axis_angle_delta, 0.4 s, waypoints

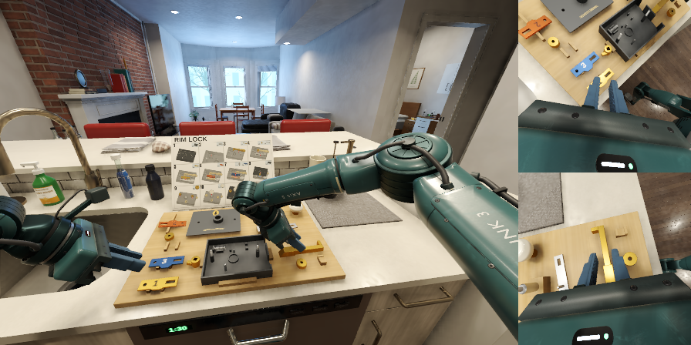R 491 -167 973, 2 -65 -76, -100 -3 0, 26. L 420 205 1037, 34 -50 -80, -81 -59 3, 18. Base. Camera 121 -11 1359, 90 -11 -41, -13 -99 0

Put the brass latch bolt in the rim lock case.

right position: -0.1 -0.7 -1.8; rotation: 0.95 -0.16 -0.26 0.2
left position: 0.0 0.0 0.0
